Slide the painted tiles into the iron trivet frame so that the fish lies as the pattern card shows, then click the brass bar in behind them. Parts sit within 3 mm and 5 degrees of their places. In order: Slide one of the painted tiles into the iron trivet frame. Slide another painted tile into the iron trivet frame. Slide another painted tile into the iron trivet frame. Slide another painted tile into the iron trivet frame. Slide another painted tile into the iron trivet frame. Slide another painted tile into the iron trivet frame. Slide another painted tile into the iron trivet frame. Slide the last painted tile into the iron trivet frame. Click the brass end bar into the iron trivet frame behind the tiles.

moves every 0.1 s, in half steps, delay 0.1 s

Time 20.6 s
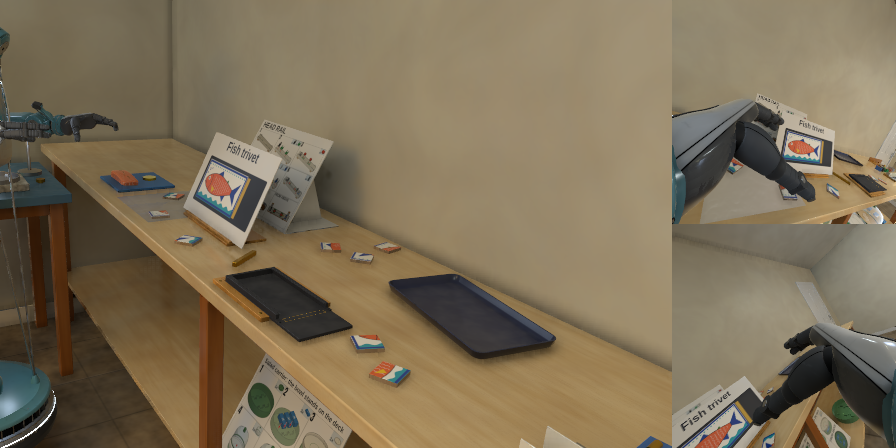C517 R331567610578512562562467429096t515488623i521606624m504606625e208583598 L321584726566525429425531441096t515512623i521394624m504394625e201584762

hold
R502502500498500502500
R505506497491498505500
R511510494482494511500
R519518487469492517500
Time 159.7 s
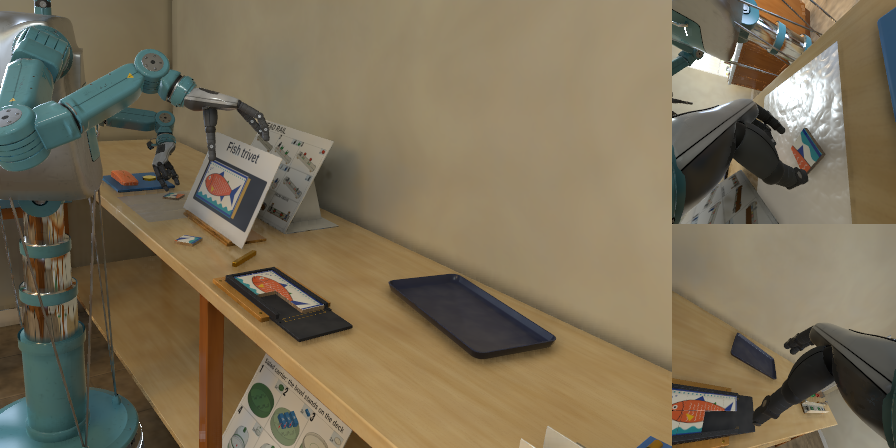C517 R452558572541591492591460512096t515488623i521606624m504606625e360553528 L369631759541591493518499598045t515494624i515412626m507456574e292571764

L504536500
L501528498
hold
L500504500
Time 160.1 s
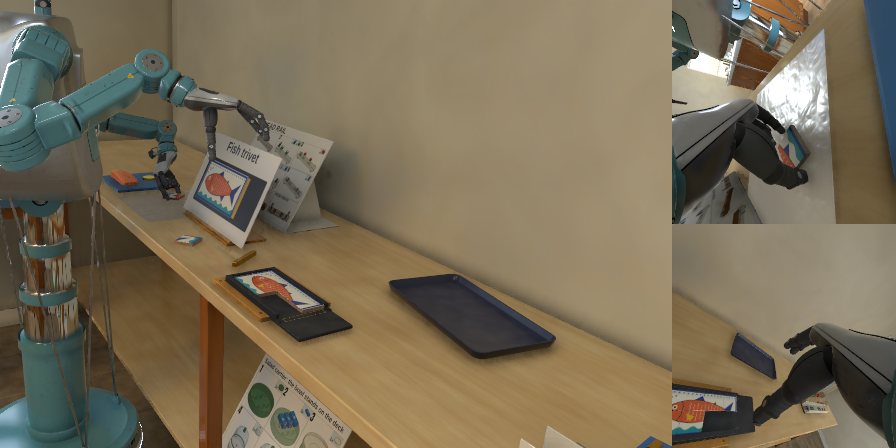C517 R452558572541591492591460512096t515488623i521606624m504606625e360553528 L370637759542591493519500598045t515494624i514412626m507456574e296573762

hold
Li501500499
Lt500498500i501501500
Lt501492500i501506500
Lt501488500i501512500
Lt501489500i501512500
Lt501496500i501508500
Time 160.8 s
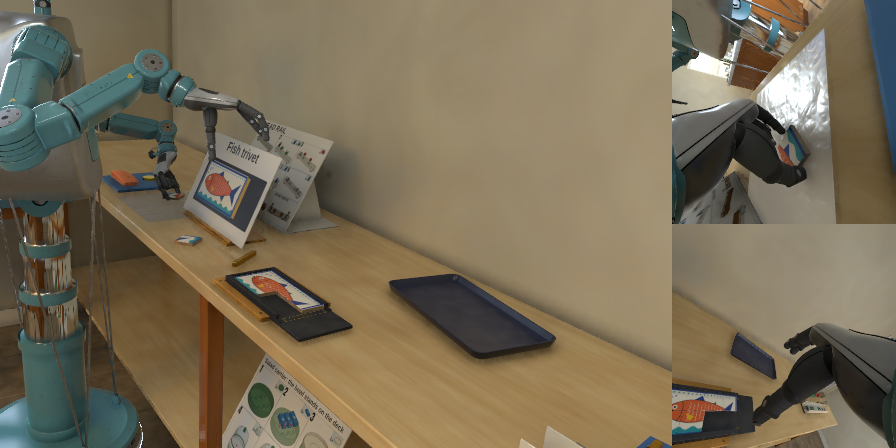C517 R452558572541591492591460512096t515488623i521606624m504606625e360553528 L370637759542591493519500598038t515489624i514415625m507456574e296574761

Lt501497500i501504500
Lt501492499i501509499m500500497
Lt501488499i501512499
L499502502m500500497
L499494502t502486498i502515498m500500497
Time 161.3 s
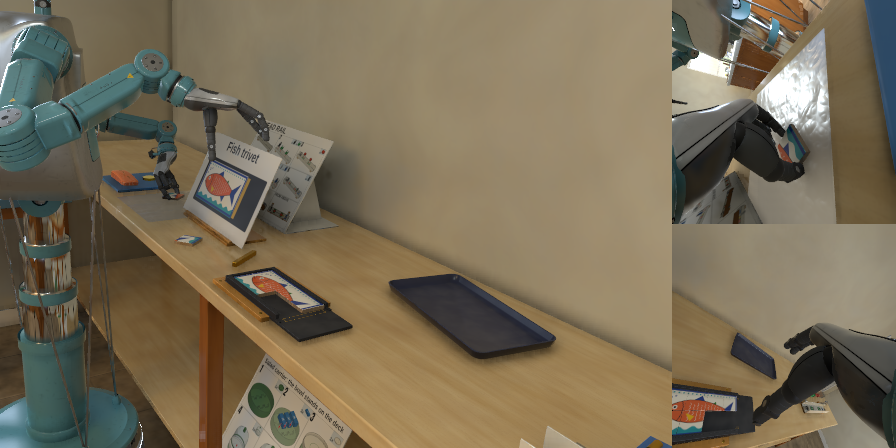C517 R452558572541591492591460512096t515488623i521606624m504606625e360553528 L370637759542591493519499598032t514485624i514419625m507456571e296574761

L501484503m500500497
L501470503t501486498m500500497
L500460500i501514499m500500497
L499456497
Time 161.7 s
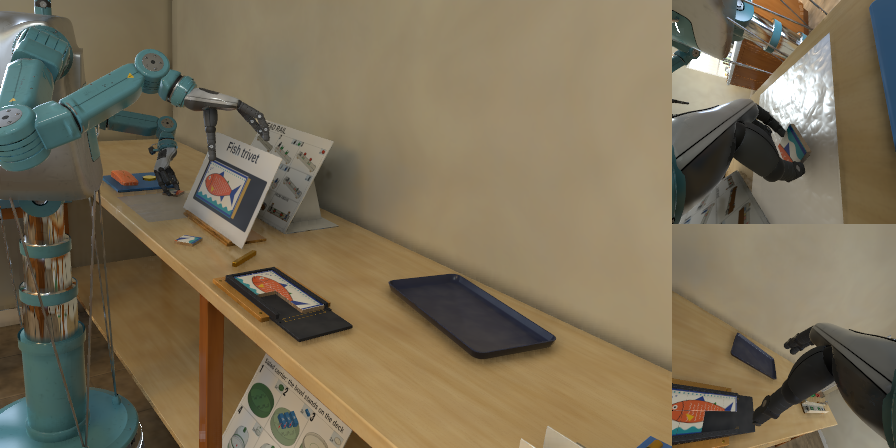C517 R452558572541591492591460512096t515488623i521606624m504606625e360553528 L370633759541591493518499598032t516485624i515420625m507456568e295572762

L500458500m500500497
L500474500
hold
Lt500486498m500499498
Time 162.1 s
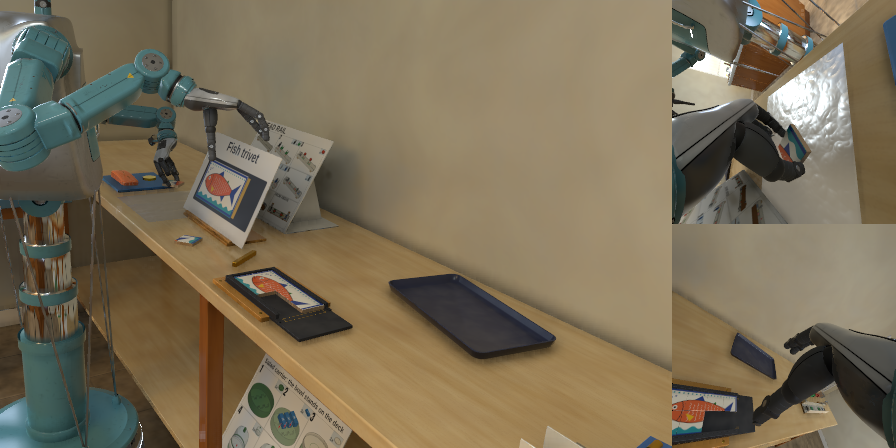C517 R452558572541591492591460512096t515488623i521606624m504606625e360553528 L370626759541591493518499598032t516485624i515420625m507456565e293570765

L500500500
L501496498
L504476493502496501500
L508454484504492502500
L516434470509486505500
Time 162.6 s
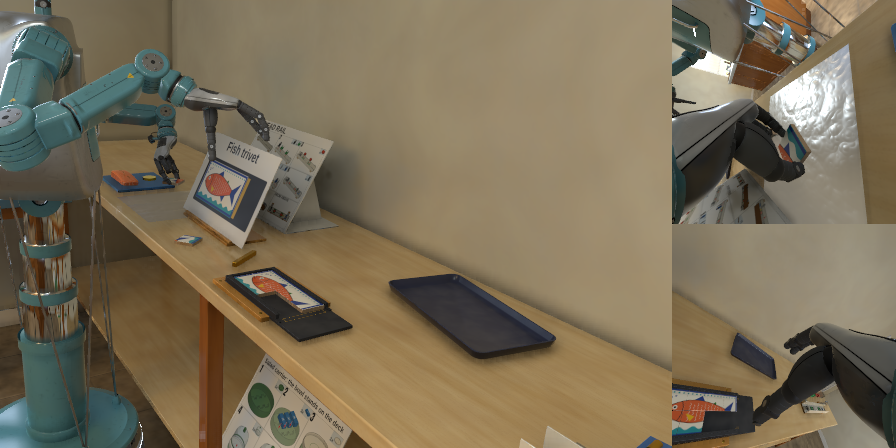C517 R452558572541591492591460512096t515488623i521606624m504606625e360553528 L371623758541591495517498599032t515485624i515420625m507455563e292569765

L522422457511482506500
L526414446507478504500
L528410442501476503500
L529408441496476500500
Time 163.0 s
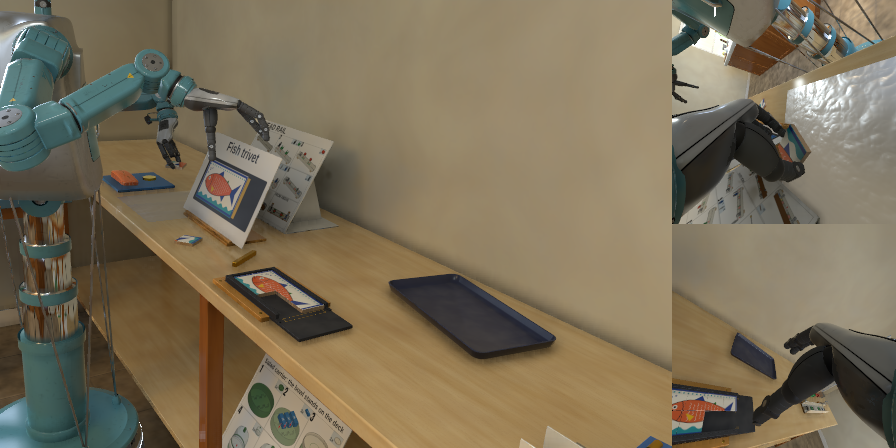C517 R452558572541591492591460512096t515488623i521606624m504606625e360553528 L375606749538592506503492600032t515485624i515420625m507455563e291566768

L530410443492478498500
L529416445492480498500
L525422448492482498500
L520434457494484499500
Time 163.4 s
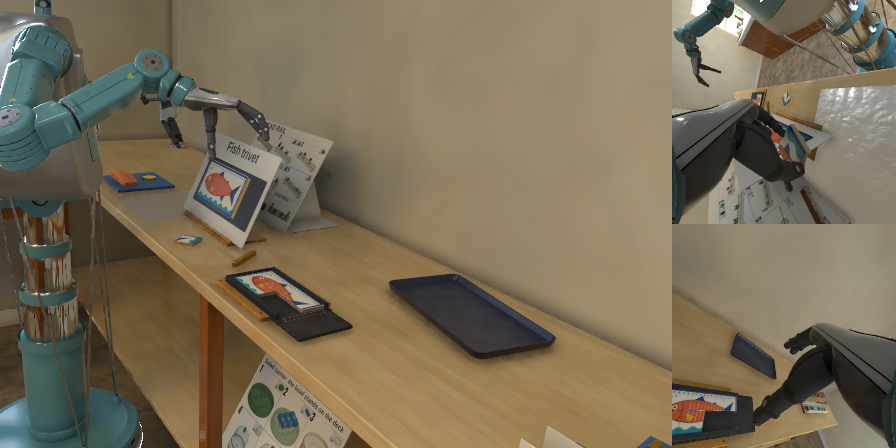C517 R452558572541591492591460512096t515488623i521606624m504606625e360553528 L381589738537592509488495599032t515485624i515420625m507455563e297564769

L518446465496488500500
L514458473
L510470480498496499500
L506484489
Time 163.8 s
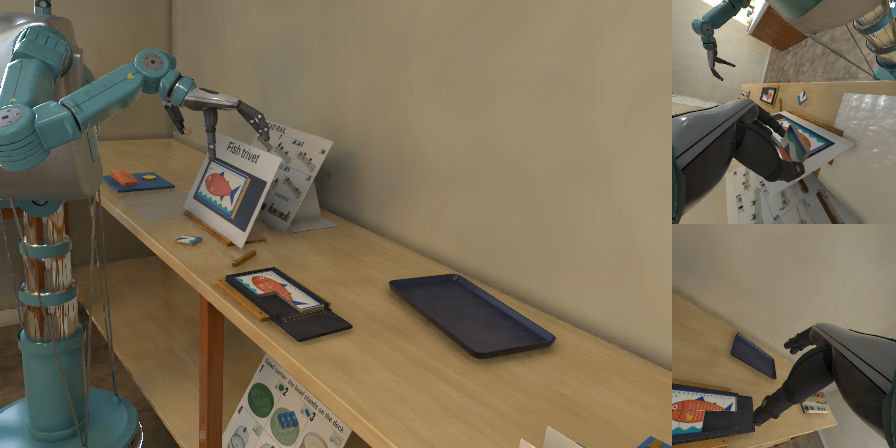C517 R452558572541591492591460512096t515488623i521606624m504606625e360553528 L385577730537592510479498598032t515485624i515420625m507455563e306564769

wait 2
L500500500
hold
B501497500
B501491500
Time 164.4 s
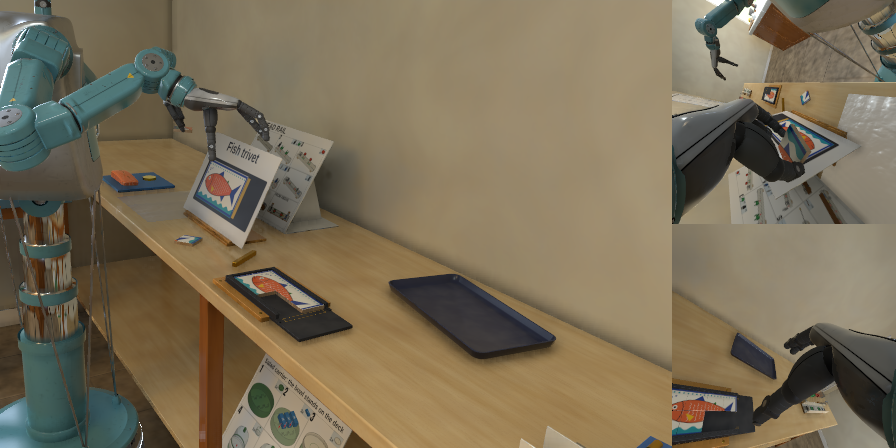C517 R452558572541591492591460512096t515488623i521606624m504606625e360553528 L385575729537592510478499598032t515485624i515420625m507455563e307564769

B502485500
B503479500
B504474499
B504468499
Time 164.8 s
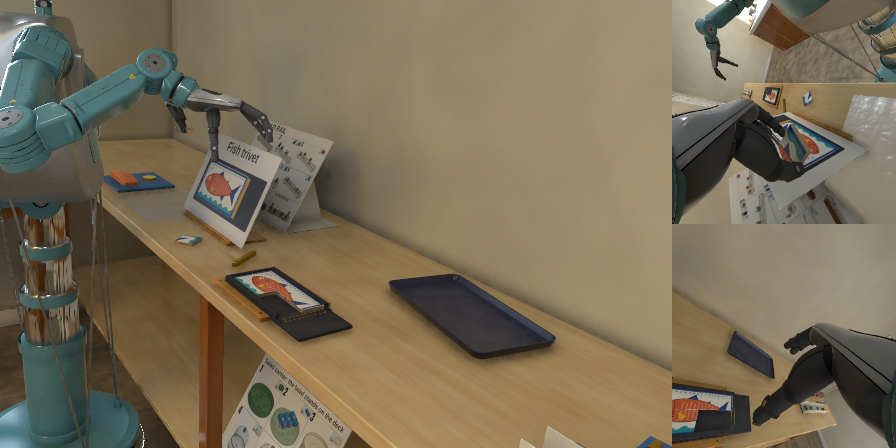C517 R455558567541591492591460512096t515488623i521606624m504606625e363553522 L388575724537592509478499598032t515485624i515420625m507455563e310564764

B505463500
B506458500
B506454499
B507449499
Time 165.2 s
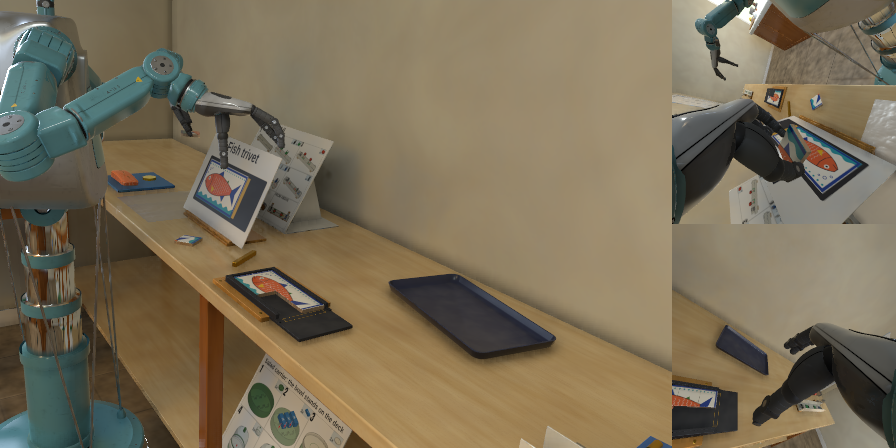C517 R461558554541591492591460512096t515488623i521606624m504606625e371553508 L395575712537592509478499598032t515485624i515420625m507455563e318564750

B507445499
B508442499
B508439499
B509435499
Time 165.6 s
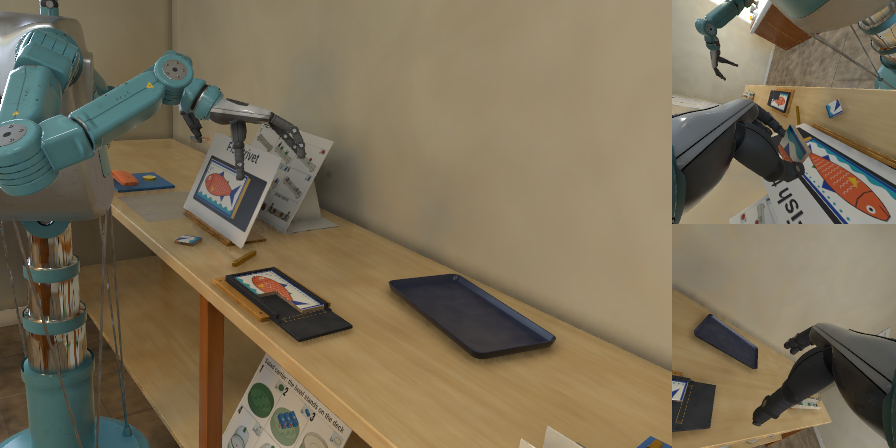C517 R474558530541591491591460512096t515488623i521606624m504606625e382553486 L408575688537592509479499598032t515485624i515420625m507455563e330564728

B509433499
B510432500
B510430500
B509429499
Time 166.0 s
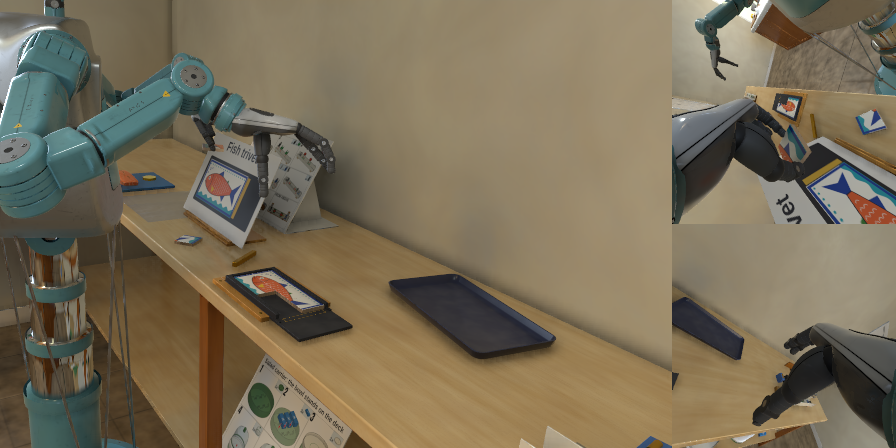C517 R488558503541591491591460512096t515488623i521606624m504606625e396553460 L422575661537592509479499598032t515485624i515420625m507455563e345564702

B509429498
B510429499
B510430499
B509431499
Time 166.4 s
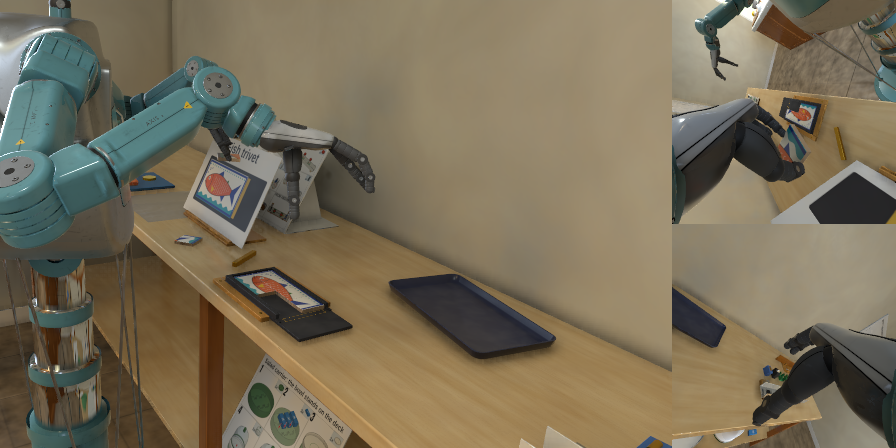C517 R503558474541591491591460511096t515488623i521606624m504606625e411553431 L438575632537592509479499598032t515485624i515420625m507455563e360564673

B509433499
B509435499
B509438499
Lt499486498i502514498 B508441500
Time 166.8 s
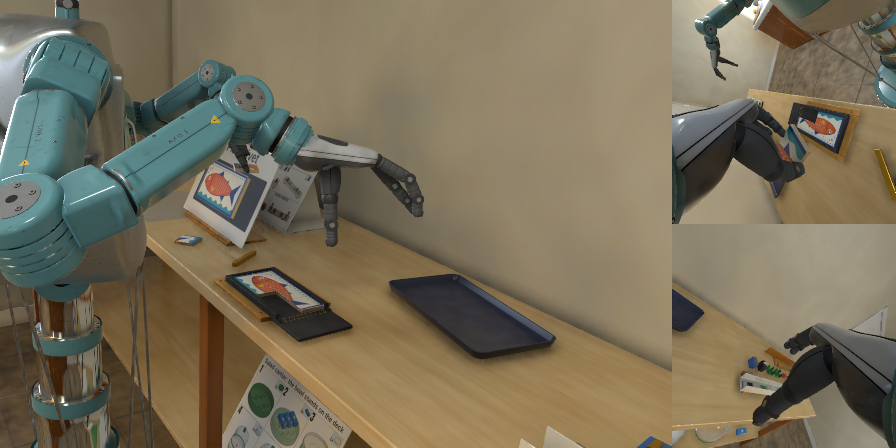C517 R517558447541591491591460511096t515488623i521606624m504606625e424553404 L452575605537592509480499598032t515485624i515420625m507455563e375564647

B507444500
B507448499
B507453499
B506457499
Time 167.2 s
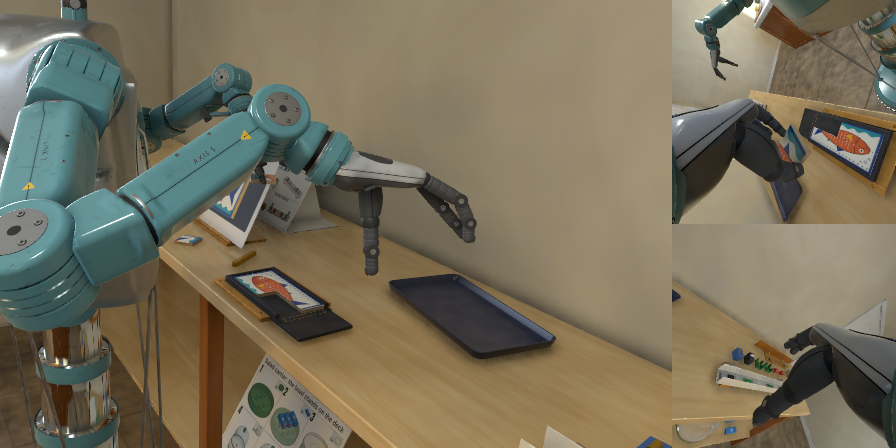C517 R528558424541591491591460511096t515488623i521606624m504606625e436553382 L464575582537592509480499598032t514485624i516420625m507455563e387564624

B505462500
B504467500
Lt502486498 B504473499
B503479499
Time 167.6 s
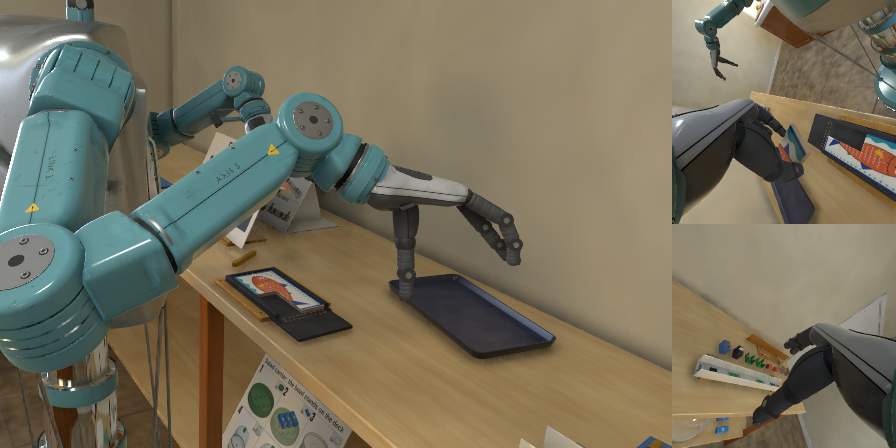C517 R537558408541591491591460511096t515488623i521606624m504606625e444553366 L472575567537592509480498598032t514485624i516420625m507455563e395564609

B502484500
B501490500
hold
hold
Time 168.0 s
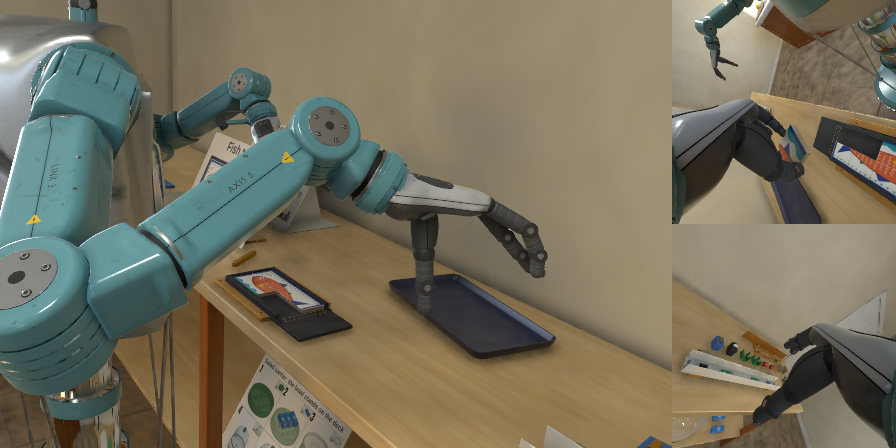C517 R540558402541591491591460511096t515488623i521606624m504606625e447553359 L476575560537592509480498598032t515485624i516420625m507455563e399564602

hold
hold
hold
hold
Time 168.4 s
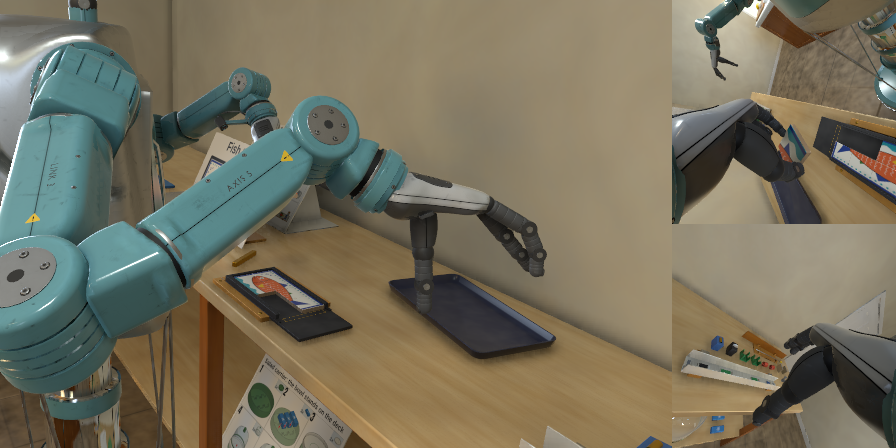C517 R540558402541591491591460511096t515488623i521606624m504606625e447553359 L476575560537592509480499598032t515485624i516420625m507455563e399564602

hold
L507524486500496500500
L517550466498490499500
L525574450496484498500
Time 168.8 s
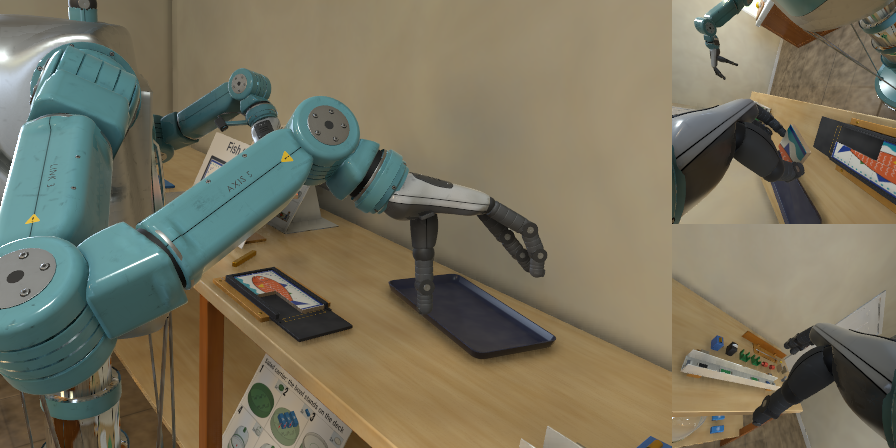C517 R540558402541591491591460511096t515488623i521606624m504606625e447553359 L477577559537592509479498598032t515485624i516420625m507455563e399565601

L530590444493480496500t502486498i500514498
L533600438491476496500
L533604434493474496500
L533604434496472498500e496566418
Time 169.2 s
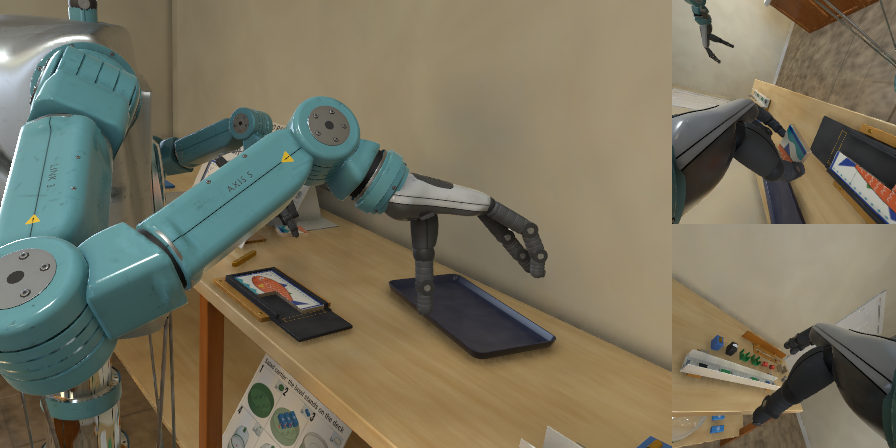C517 R540558402541591491591460511096t515488623i521606624m504606625e447553359 L483595548537592511465503594032t516485624i515421625m507455563e398576592

L532600436503472499500
L526590444508476497500
L520576454510482498500
L514558471509488500500
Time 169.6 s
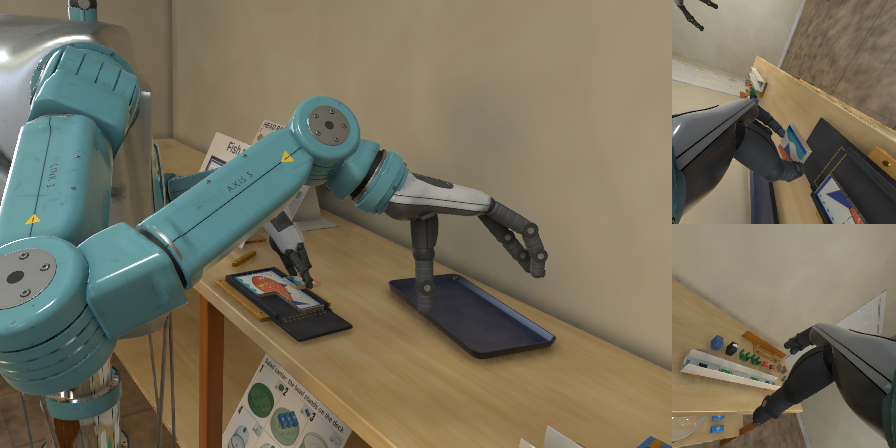C517 R540558402541591491591460511096t515488623i521606624m504606625e447553359 L489614536535592517450503586032t516485624i514421625m507455563e398588575

L508540484505492498500
L504522493
L501510498
hold
